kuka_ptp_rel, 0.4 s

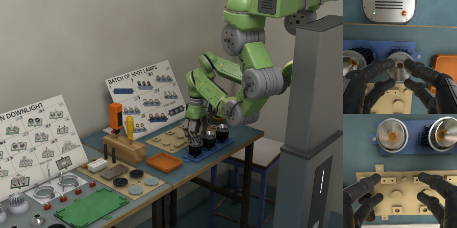R joints -19 -23 61 68 131 133 59, 431 -80 115, 0 0 -100, 0 100 0, 58, tips 18 -37 147, 18 37 146, -18 37 147, -18 -37 147. L joints -20 -45 68 79 45 -127 -25, 351 98 100, 0 0 -100, 0 100 0, 13, tips 19 13 146, 18 -16 147, -18 -15 147, -18 15 147. Torso joints 800. Base. Camera -807 1560 995, 61 -69 -39, -75 -66 0

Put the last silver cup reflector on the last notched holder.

R: GRIP(58.3)
L: PTP_REL {A1 -0.07, A2 0.37, A3 -0.70, A4 -0.26, A5 -0.58, A6 0.95, A7 -0.52}
L: GRIP(0.0)
